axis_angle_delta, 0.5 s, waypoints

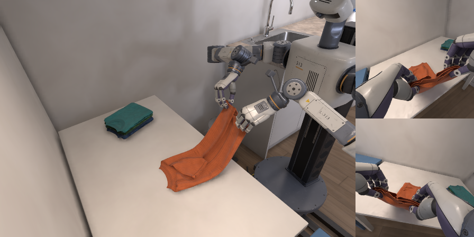R 524 -28 1031, 9 42 -90, 100 -2 9, 1, tips 16 38 124, 21 54 125, 4 54 125, -13 49 122, -28 51 110. L 530 84 1016, 7 -42 -90, -100 2 -9, 0, tips 15 -42 123, 20 -57 125, 4 -57 125, -13 -53 122, -28 -55 110. Base. Camera 995 637 1567, -27 -76 -59, -92 39 -8

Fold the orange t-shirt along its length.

right position: 2.2 -0.1 0.4; rotation: 0.04 1.00 -0.01 2.8; gripper: 0.0; thumb: 0.1 1.6 -0.6; index: -0.1 -0.9 -0.4; middle: 0.0 -0.4 -0.2; ring: 0.0 -0.1 0.0; little: 0.0 0.0 0.0
left position: 2.1 -0.1 0.3; rotation: 0.00 1.00 0.00 2.6; gripper: 0.0; thumb: 0.2 -1.3 -0.5; index: 0.0 0.9 -0.3; middle: 0.0 0.3 -0.1; ring: 0.0 0.0 0.0; little: 0.0 0.0 0.0
base: 0.0 0.0 0.0
